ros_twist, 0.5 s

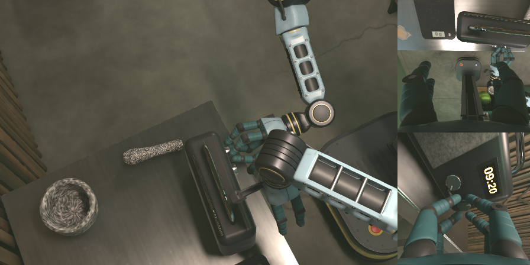R 528 -114 906, 99 -9 -12, 7 -38 92, 7, tips 19 -12 130, 19 11 129, -19 10 129, -19 -11 129. L 529 83 1136, 0 0 -100, 0 -100 0, 112, tips 19 66 131, 19 -66 131, -19 -66 131, -19 66 131. Camera 723 351 2284, -9 -36 -93, -90 42 -7

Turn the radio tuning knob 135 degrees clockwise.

right_twist: {linear: {x: 0.005, y: 0.000, z: 0.001}, angular: {x: 0.00, y: 0.00, z: 0.00}}
right_gripper: {position: 0.000}
right_thumb: {thumb_x: 0.000, thumb_y: 0.012, thumb_z: 0.000}
right_index: {index_x: 0.000, index_y: -0.014, index_z: -0.001}
right_middle: {middle_x: 0.000, middle_y: -0.011, middle_z: -0.001}
right_ring: {ring_x: 0.000, ring_y: 0.014, ring_z: -0.001}
left_twist: {linear: {x: 0.000, y: 0.000, z: 0.000}, angular: {x: 0.00, y: 0.00, z: 0.00}}
left_gripper: {position: 0.112}
left_thumb: {thumb_x: 0.000, thumb_y: 0.000, thumb_z: 0.000}
left_index: {index_x: 0.000, index_y: 0.000, index_z: 0.000}
left_middle: {middle_x: 0.000, middle_y: 0.000, middle_z: 0.000}
left_ring: {ring_x: 0.000, ring_y: 0.000, ring_z: 0.000}
